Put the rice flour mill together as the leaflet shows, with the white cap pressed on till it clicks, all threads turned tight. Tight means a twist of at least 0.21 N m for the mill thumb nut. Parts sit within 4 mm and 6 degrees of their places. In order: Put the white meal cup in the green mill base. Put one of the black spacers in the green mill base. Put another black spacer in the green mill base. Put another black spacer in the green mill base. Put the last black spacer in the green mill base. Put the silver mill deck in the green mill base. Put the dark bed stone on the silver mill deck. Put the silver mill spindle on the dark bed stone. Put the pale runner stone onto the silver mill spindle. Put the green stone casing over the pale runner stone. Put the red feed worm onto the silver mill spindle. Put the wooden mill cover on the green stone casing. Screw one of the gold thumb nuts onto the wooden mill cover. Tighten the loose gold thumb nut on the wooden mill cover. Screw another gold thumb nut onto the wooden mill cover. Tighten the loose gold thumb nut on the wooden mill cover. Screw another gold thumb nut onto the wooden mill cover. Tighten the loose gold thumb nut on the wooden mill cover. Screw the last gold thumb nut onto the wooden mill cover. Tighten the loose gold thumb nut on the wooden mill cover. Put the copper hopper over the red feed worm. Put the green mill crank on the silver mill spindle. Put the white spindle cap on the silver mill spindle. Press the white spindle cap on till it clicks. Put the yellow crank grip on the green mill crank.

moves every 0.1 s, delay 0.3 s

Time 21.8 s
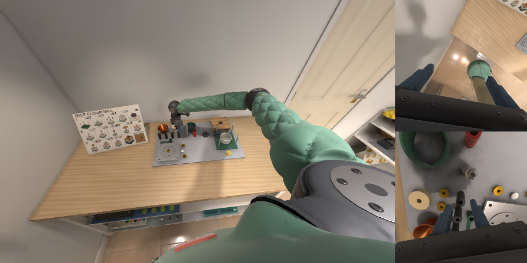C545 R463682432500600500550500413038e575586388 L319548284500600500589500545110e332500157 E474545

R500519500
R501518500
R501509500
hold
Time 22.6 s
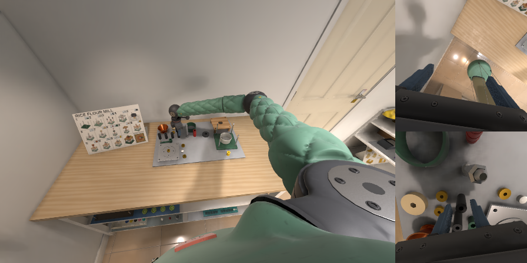C545 R462689433500600500550500413038e573589387 L319548284500600500589500545110e332500157 E474545

R501499500
hold
hold
hold
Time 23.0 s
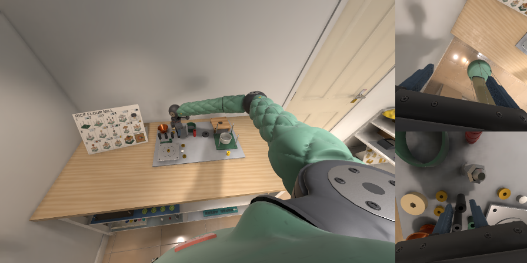C545 R462689433500600500550500413020e573590388 L319548285500600500589500545110e332500157 E474545

R502497499
R502490499
R501483500
R501477500
R501474499
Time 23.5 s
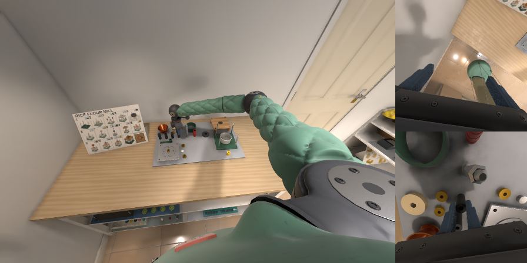C545 R462689433500600500550500413020e574589388 L319548284500600500589500545110e332500157 E474545

R501473499
R502472499
R503467499
R506462499e503483503
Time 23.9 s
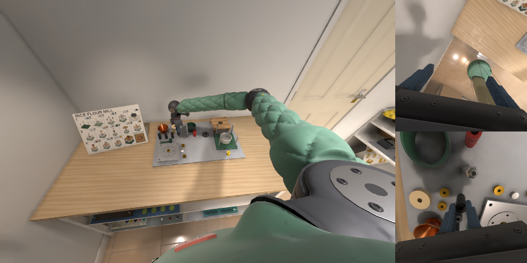C545 R462679433500600500550500413020e576584389 L319548284500600500589500545110e332500157 E474545

R514458496e510480502
R522456494
R532460492
R540467490
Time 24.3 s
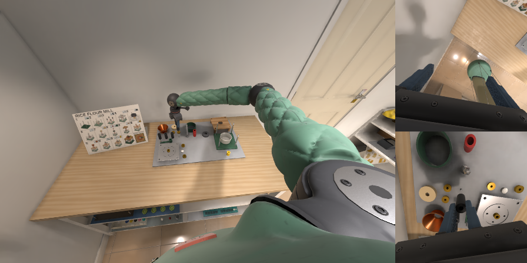C545 R464664432500600500550500413020e582576389 L319548284500600500589500545110e332500157 E474545

R545476489
R548481489
R549488488
R551491488
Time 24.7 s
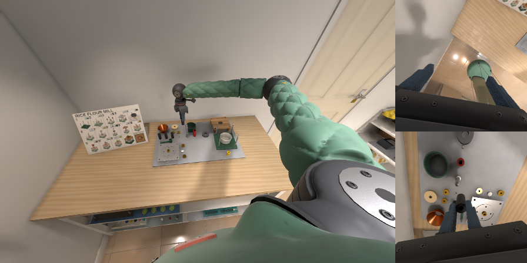C545 R478648429500600501550501413020e599569386 L319548284500600500589500545110e332500157 E474545

R552494487
R551496487e538494480
R551498487e536494479
R551500488e536496477
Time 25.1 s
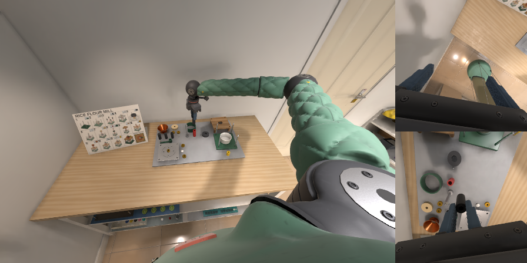C545 R500643424500600500550500413020e619566377 L318548285500600500589500545110e331500157 E474545

R551502488e534497476
R551504487
R551504487
R552506487
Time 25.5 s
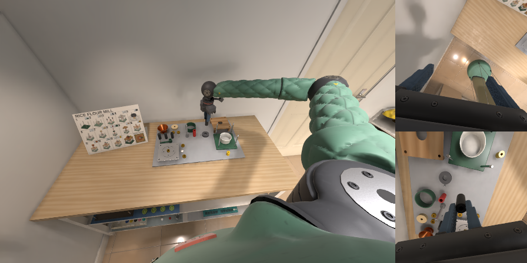C545 R521643419500600500550500413020e637563366 L318548285500600500589500545110e331500158 E474545

R549506488
R549507488
R550508487
R548508488
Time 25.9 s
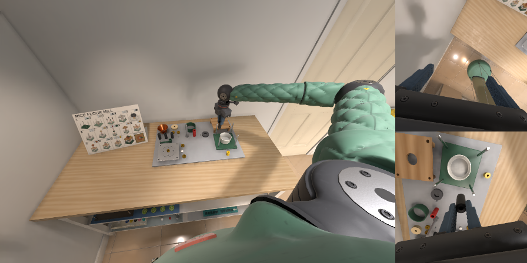C545 R543646414500600500550500413020e653562351 L318548285500600500589500545110e330500158 E474545

R542508489
R532507491
R517503495
hold
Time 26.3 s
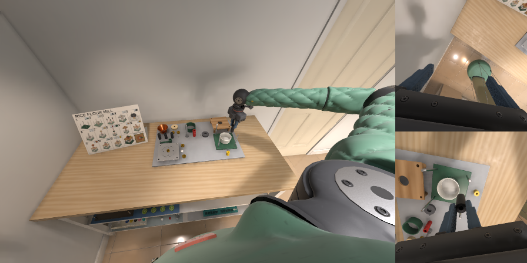C545 R564650409500600500550500413020e665559337 L318548285500600500589500545110e330500159 E474545

hold
hold
hold
hold
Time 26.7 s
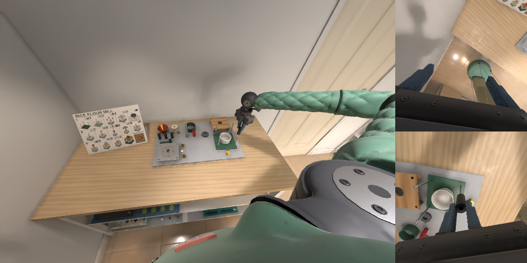C545 R570652408500600500550500413020e666559335 L318548285500600500589500545110e330500159 E474545

R500498497
R500498497
hold
hold
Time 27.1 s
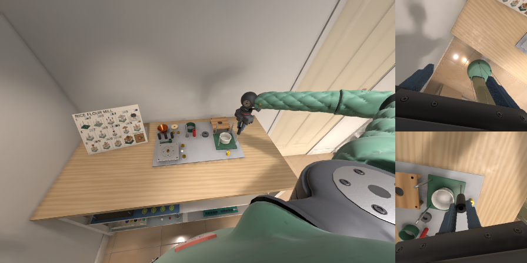C545 R570652408500600500550500413020e667559334 L318548285500600500589500545110e330500159 E474545

R500502499
R500505499
R500506499
R500505499
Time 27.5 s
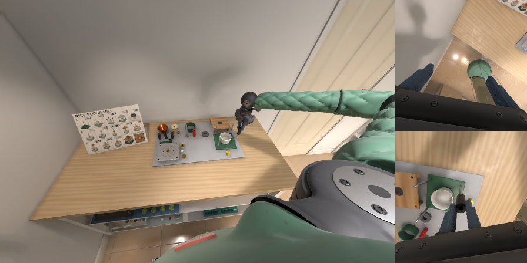C545 R570652408500600500550500413020e666559334 L318548285500600500589500545110e330500159 E474545

R500503499
hold
hold
hold
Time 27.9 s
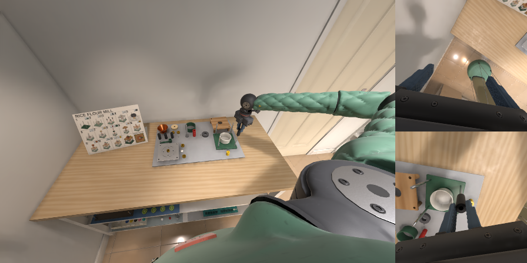C545 R570655407500600500550500413020e666559335 L318548285500600500589500545110e330500159 E474545

R500511499
R500525499
R500532499
R501533499
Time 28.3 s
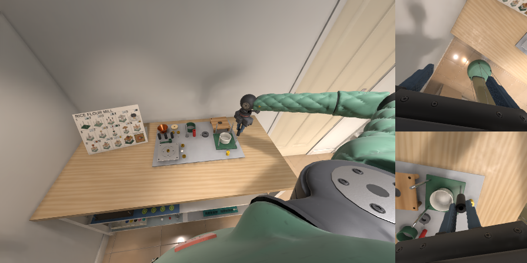C545 R570657408500600500550500413020e666560336 L318548285500600500589500545110e330500159 E474545

R500535499e489507515
R500533499
R500530499
R500526498
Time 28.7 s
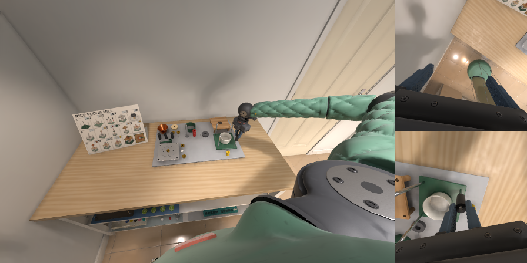C545 R570672407500600500550500413020e662563340 L318548285500600500589500545110e330500159 E474545

R500518498
R500509499500500500514
R501503499500500500500
hold
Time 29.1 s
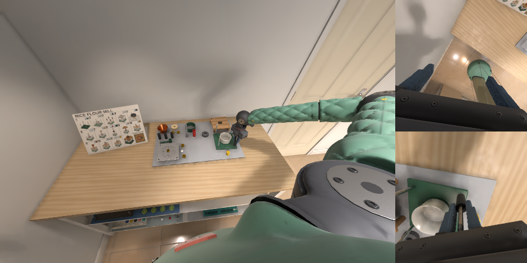C545 R570684407500600500550500413020e659566343 L318548285500600500589500545110e330500158 E474545

hold
R500496499
R500485499
R500473499
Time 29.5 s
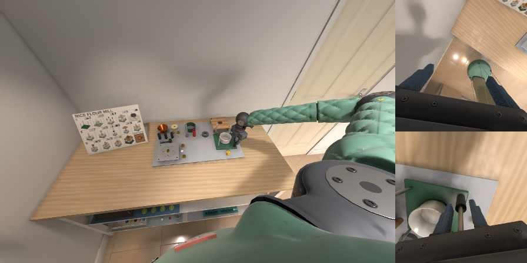C545 R570685407500600500550500413034e659566344 L318548285500600500589500545110e330500159 E474545

R500465499
R500463499
R501463499
R498464499
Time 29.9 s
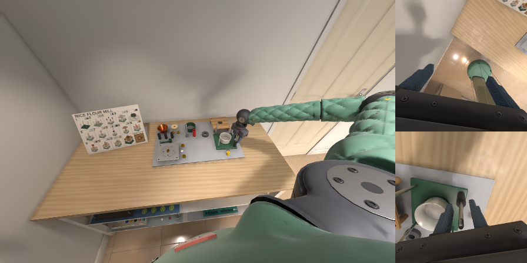C545 R570676407500600500550500413034e662564341 L318548285500600500589500545110e330500158 E474545

R487466502
R472469505500499500504
R460479508500498500500e477502530
R452487510
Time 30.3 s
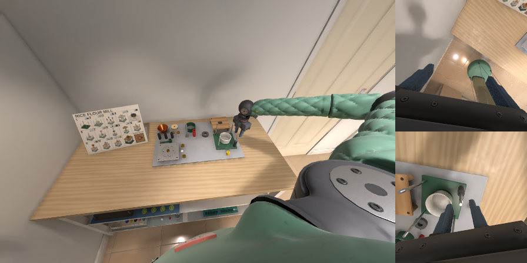C545 R567660408500600500550500413034e664561338 L318548285500600500589500545110e330500159 E474545

R447492510500499500500
R447496509500498500500
R449498509
R449499509501498500500
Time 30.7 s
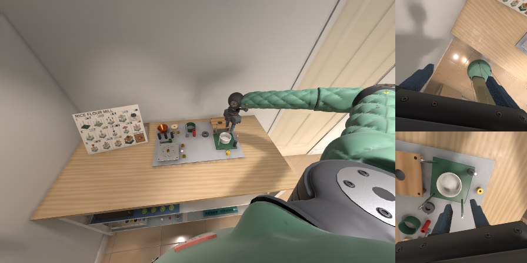C545 R547654412500600500552500414038e653562351 L318548285500600500589500545110e330499159 E474545

R448501509
R448503510500499501500e452509535
R447504510500498501500e451508533
R450505510e450509530
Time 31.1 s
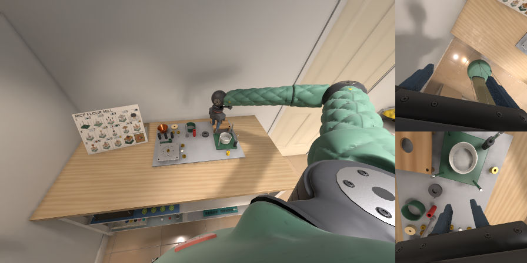C545 R525654416501600500554500416038e637567365 L318548285500600500589500545110e331500158 E474545

R449507510500498500500
R450507510
R451508509501499500500
R450510509501498501500
